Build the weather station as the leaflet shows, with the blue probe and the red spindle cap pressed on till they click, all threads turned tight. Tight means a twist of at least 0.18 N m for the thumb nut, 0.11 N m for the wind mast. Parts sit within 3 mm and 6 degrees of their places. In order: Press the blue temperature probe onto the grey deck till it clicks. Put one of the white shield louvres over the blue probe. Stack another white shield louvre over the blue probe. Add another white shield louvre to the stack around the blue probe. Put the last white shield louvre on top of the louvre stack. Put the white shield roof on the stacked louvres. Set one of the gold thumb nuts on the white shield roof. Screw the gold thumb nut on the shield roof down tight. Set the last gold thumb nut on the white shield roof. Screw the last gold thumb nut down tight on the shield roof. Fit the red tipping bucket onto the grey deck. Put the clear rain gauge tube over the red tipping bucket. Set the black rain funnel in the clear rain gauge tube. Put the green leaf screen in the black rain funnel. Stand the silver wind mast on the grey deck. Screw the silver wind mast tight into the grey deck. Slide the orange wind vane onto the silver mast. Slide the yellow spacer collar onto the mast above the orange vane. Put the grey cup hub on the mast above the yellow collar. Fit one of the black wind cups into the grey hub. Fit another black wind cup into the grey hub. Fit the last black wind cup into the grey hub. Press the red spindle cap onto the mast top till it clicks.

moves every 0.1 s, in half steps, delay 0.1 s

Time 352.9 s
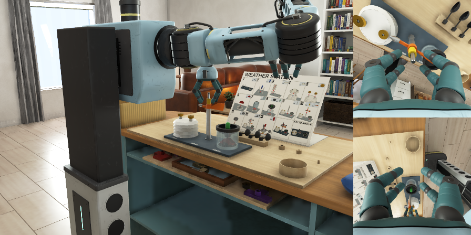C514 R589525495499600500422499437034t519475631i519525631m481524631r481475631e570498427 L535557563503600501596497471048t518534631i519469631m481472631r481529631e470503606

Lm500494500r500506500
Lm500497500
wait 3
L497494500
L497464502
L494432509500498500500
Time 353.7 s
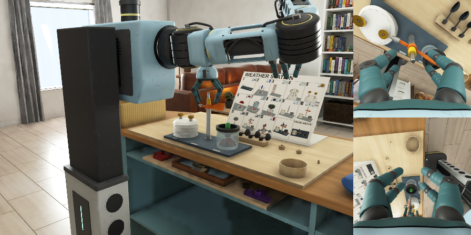C514 R589525495499600500422499437034t519475631i519525631m481524631r481475631e570498427 L535556563503600501596497471060t518538631i519462631m481463631r481537631e470503606

L480410541500486500500
L463408578500472500500
L446428617500460500500
L437452641500454503500
L429476655500452503500
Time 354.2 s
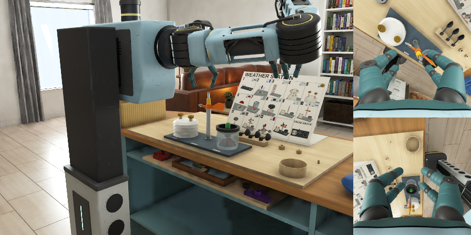C514 R589525495499600500422499437034t519475631i519525631m481524631r481475631e570498427 L530541575503600501599497485060t518538631i519462631m481462631r481538631e463497610

L428494657500452503500
L430522653500448503500
L435552643500446503500e409520521
L444594621500444503500
L454626594500444503500
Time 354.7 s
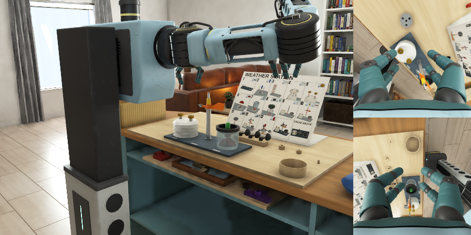C514 R589525495499600500422500437034t519475631i519525631m481524631r481475631e570498427 L517544604502600500598498519060t518538631i519462631m481462631r481538631e443499617

L465650572501446502500
L472660557501450502500
L475664547501454502500
L478658541501458502500
L482634530502468499500
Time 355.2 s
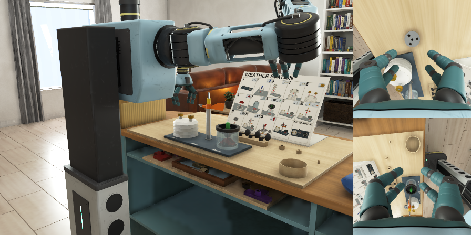C514 R589525495499600500422499437034t519475631i519525631m481524631r481475631e570498426 L511572618500600500586500551060t518538631i519462631m481462631r481538631e435508618

L487606519502478499500
L491566509502488499500
hold
hold
L497504500
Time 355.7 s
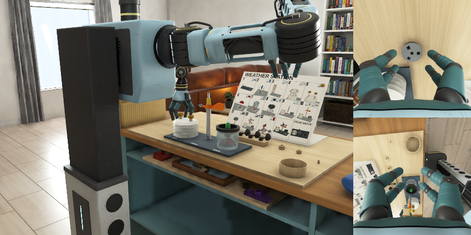C514 R589525495499600500422499437034t519475631i519525631m481524631r481475631e570498426 L509589621500600500579500561060t518538631i519462631m481462631r481538631e435515617

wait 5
L499498498
hold
hold
L498522497
L497546495
L497560495
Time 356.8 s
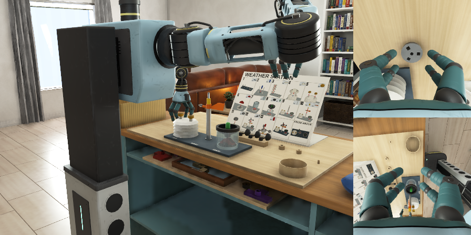C514 R589525495499600500422499437034t519475631i519525631m481524631r481475631e570498427 L509591621500600500579500562060t518538631i519462631m481462631r481538631e435516617

L498560497e514518495
L498542497
L496524498502498499500
hold
hold
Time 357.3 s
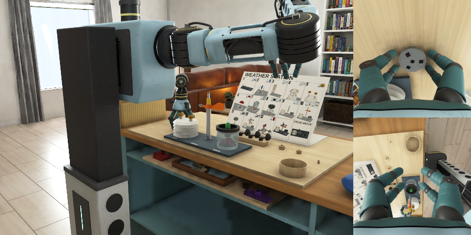C514 R589525495499600500422499437034t519475631i519525631m481524631r481475631e570498427 L509600620500600500579500562060t518538631i519462631m481462631r481538631e437519616

hold
hold
Lt500490500i500510500m500510500r500495500
hold
Lt500495500i500505500m500505500r500495500
Lt500497500i500504500m500504500r500495500
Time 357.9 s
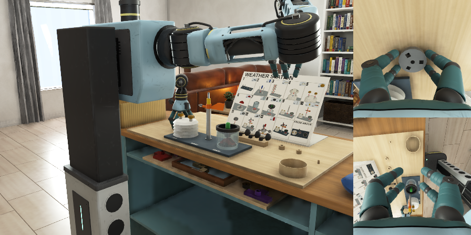C514 R589525495499600500422499437034t519475631i519525631m481524631r481475631e570498427 L509600620500600501578500562047t518531631i519468631m481468631r481535631e437519616

Lt500499500i500499500m500499500r500495500
Li500501500m500501500r500499500
Lt500489497i500516496m500516496r500486497
Lt500480494i500530490m500530490r500473491
L497482495500504500500t500476492i500535486m500535486r500467487
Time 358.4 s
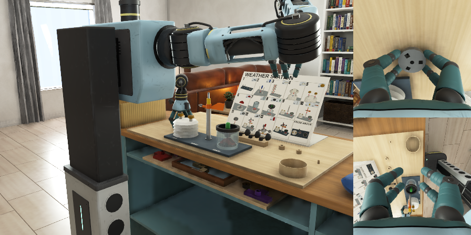C514 R589525495499600500422499437034t519475631i519525631m481524631r481475631e570498427 L509600620500600501578500562041t519529631i519471631m481471631r481529631e437519616

L493452490500508500500t500480494i500530489m500530489r500472490
L485416476500522500500t500483495i500526491m500526491r500476492
L472388458500540500500t499485496i500523493m500523493r500479494
L463372438498556501500t499487497i500521494m500521494r500481495
L458364424498566501500t499488497i500520494m500520494r500482495
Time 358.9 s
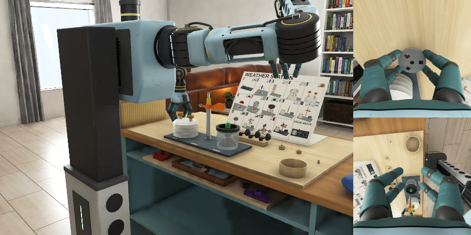C514 R589525495499600500422499437034t519475631i519525631m481524631r481475631e570498427 L507588616500600501586499552040t519528630i519472631m481472631r481528630e433515617

L463366414498572501500i500519495m500519495r500483496
L474370403498576501500t500488497
L494380391500576503500e522456504
L513392380500576503500
L528402374500574503500
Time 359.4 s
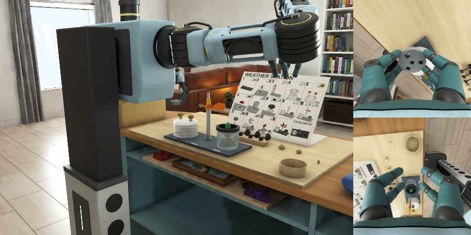C514 R588525495499600500422499437034t519475631i519525631m481524631r481475631e570498427 L503562599501600501600499506040t519528630i519472631m481472631r481529631e427506618

L538408367498572501500
L550416368498572501500
L564422370498574501500
L584438383498576501500
L603460404498574501500
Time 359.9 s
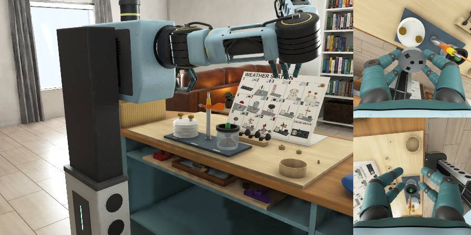C514 R589525495500600500422499437034t519475631i519525631m481524631r481475631e570498427 L512546574500600501591500458040t519528630i519472631m481472631r481529631e446499617

L605484427499564498500
L585508451499550498500
L555516470499534498500
L527516486
hold
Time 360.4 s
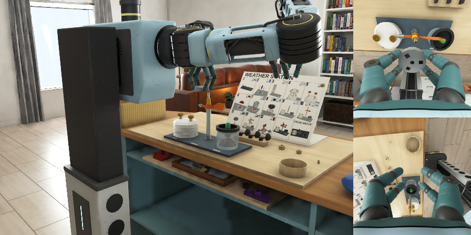C514 R589525495499600500422499437034t519475631i519525631m481524631r481475631e570498427 L530544562499600500570501428040t519528630i519472631m481472631r481529631e468498608

hold
hold
L499498498500500497500
hold
hold
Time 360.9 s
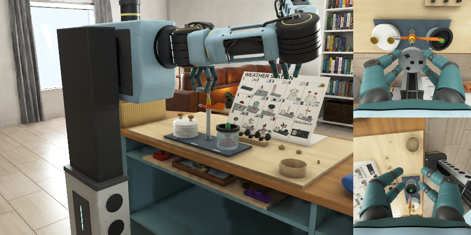C514 R589525495499600500422499437034t519475631i519525631m481524631r481475631e570498427 L531545562500600500568500427040t519528630i519472631m481472631r481529631e469498607

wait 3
L496500501
hold
hold
L496498501t499489498i501518495m501518495r501483496
hold
Li501518495m501518495r501483496
hold
L498500501i501518496m501518495r501483496
L501500504i501518496m501518495r501483496
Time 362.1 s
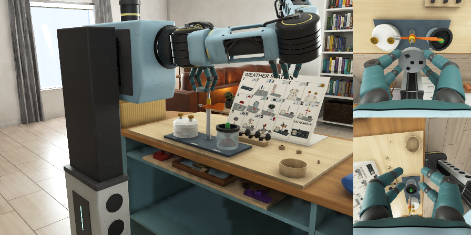C514 R589525495499600500422499437034t519475631i519525631m481524631r481475631e570498427 L530544562501600500568500427041t519529631i519472631m481472631r481529631e469498607

L503500508i501518495m501518495r501483495
L507500510498502501500i501518495m501518495r501483495
L507500510i501518495m501518495r501483496
L508500511i501518495m501518495r501483496
L508500511i501518495m501518495r501483496
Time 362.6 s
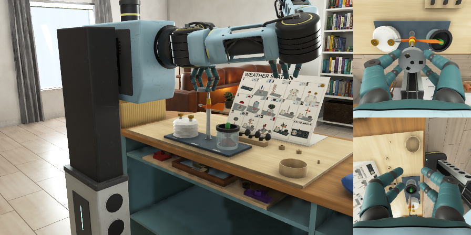C514 R589525495499600500422499437034t519475631i519525631m481524631r481475631e570498427 L532545563500600499568500426041t519529631i519472631m481472631r481529631e469498607

L508500511i501518495m501518495r501484496
L508500511i501518495m501518495r501484496
L507500510i501517495m501518495r501484496
L509502509500502500500i501517495m501518495r501484496
L510502510i501518495m501518495r501484496
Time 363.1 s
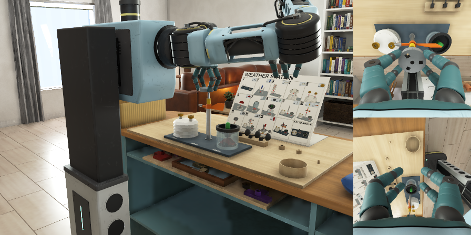C514 R589525495499600500422499437034t519475631i519525631m481524631r481475631e570498427 L534545565500600499567500426041t519529631i519472631m481472631r481529631e470498607

L508502511i501518495m501518495r501483496
L508502511i501518495m501518495r501483496
L503504508i501518495m501518495r501483496
L501508504i501517495m501518495r501483495
L498512501i501517495m501518495r502483495
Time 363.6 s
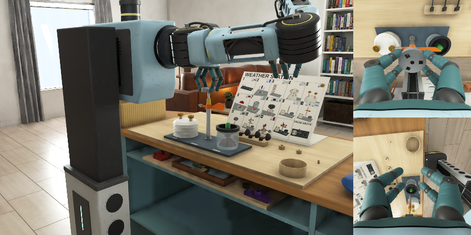C514 R589525495499600500422499437034t519475631i519525631m481524631r481475631e570498427 L536546567500600499567500426041t519529631i519472631m481472631r481529631e470499606

L497514500i502517495m502518495r502483496
L497516500i502518495m502518495r502484496
L496516501i502518495m502518495r502483496
L496514501i502518495m502518495r502483496
L496514501i502518495m502518495r502483496
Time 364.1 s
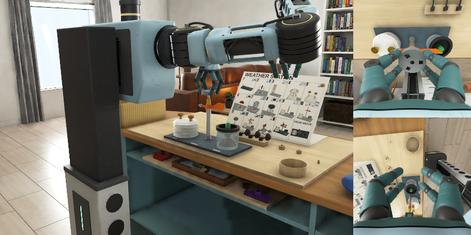C514 R589525495499600500422499437034t519475631i519525631m481524631r481475631e570498427 L536549567500600499567500426041t519529631i519472631m481472631r481529631e470500606

L497514500i502518495m502518495r502483496
L497514500i502518495m502518495r502483496
L497514500i502518495m502518495r502483496
L497512500i502517495m502518495r502483496
L496510501i502517495m502518495r502483496
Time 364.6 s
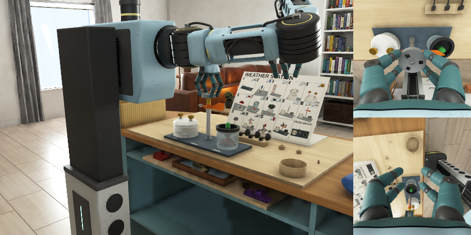C514 R589525495499600500422499437034t519475631i519525631m481524631r481475631e570498427 L536551567500600499567500426041t519529631i519472631m481472631r481529631e470501606

Li502518495m502518495r502483496
Li502518495m502518495r502483496
Li502518495m502518495r502483496
Li502517495m502518495r502483496
Li502517495m502518495r502483496
R496502505499502498500t500503500i500496500m500497500r500503500 Lt499491498i501513497m501514497r501487497
R493518525500514500500t500507499i500489498m500490498r500511498 Lt500497499i500505499m500505499r500496499
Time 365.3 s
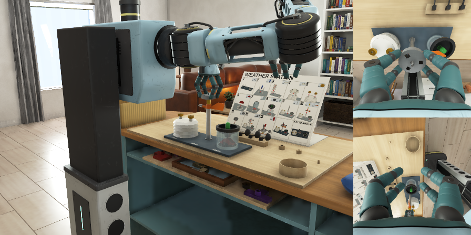C514 R589525495499600500422499437034t519475631i519525631m481524631r481475631e570498427 L536553567500600499567500426041t519529631i519472631m481472631r481529631e470502606

R488536553500530500500t500503500i500497500m500498500r500503500 Lt500501500i500499500m500499500r500501500
R483558586500546500500t500508498i500488497m500488497r500513497 Lt500503500i500497500m500497500r500503500
R479574611502560499500t500498501i500503501m500503501r500497501e536502575 L497494502t500505500i500495500m500495500r500505500
R476584628502568499500 L493468505t500508500i500491500m500491500r500509500
R475588633502572499500m500506502 L484436512499498498500r500507500e486466508
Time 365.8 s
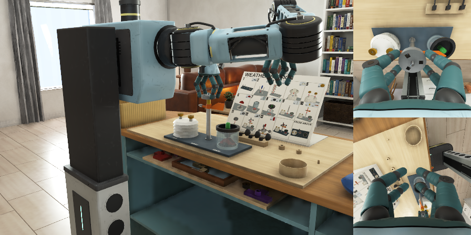C514 R587534508499600499409499458020t519481630i519517630m481517630r481484630e574499434 L536553567500600499567500426049t519533631i519468631m481468631r481533631e470502606

R472588633502572499500 L458412530500490500500i500496500m500495500r500504500
R471590634502572499500 L430400550500482500500t500501500
R471590634502572499500 L407402569500474500500
R470590637503572498500 L395406580500472500500
R473590637502574496500 L385420587498470501500
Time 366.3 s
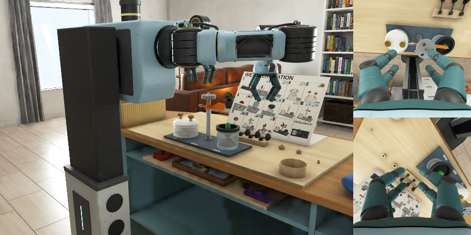C514 R582552534499600499400499505027t519478631i519521631m481521631r481479631e580501456 L526536575501600499574499432060t519538631i519462631m481462631r481538631e461495611

R473590637502574496500 L379434592500468503500e370474532
R474590635503572498500 L374456595500468503500e357480524
R474590632503570498500 L371472598500468503500e354490513
R475592626503566498500 L369486599500470503500
R477592615503562498500 L367492600500470503500
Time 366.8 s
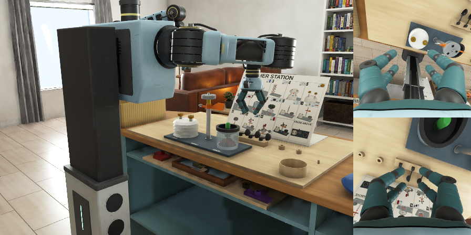C514 R577569561499600499414500551027t519478631i519521631m481521631r481479631e577508482 L503526594501600499586498449060t519538631i519462631m481462631r481538631e435491617

R482584589503548498500 L367496600500470503500
R489570557503534498500 L367498600502470503500
R495546528503520498500 L371498595502470503500
L379498589502472503500
R500508500 L399498572501476502500
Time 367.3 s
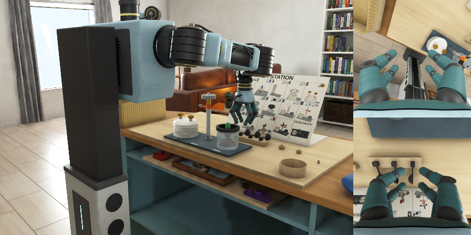C514 R574584575500600499431500573027t519478631i519521631m481521631r481479631e568516500 L478525613501600499594498467060t519538631i519462631m481462631r481538631e407496613

L424498555501482502500
L453498534
L476498517
R500500497
L497500500501498502500
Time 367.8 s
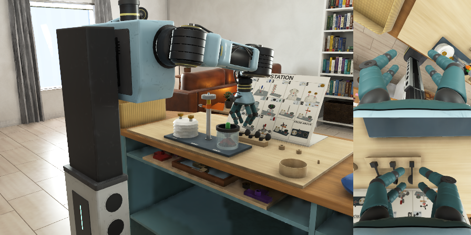C514 R574584576500600500432500573027t519478631i519521631m481521631r481479631e568516500 L465525622501600500597499476060t519538631i519462631m481462631r481538631e396498608

hold
hold
R500522497
R502544499
R500558497
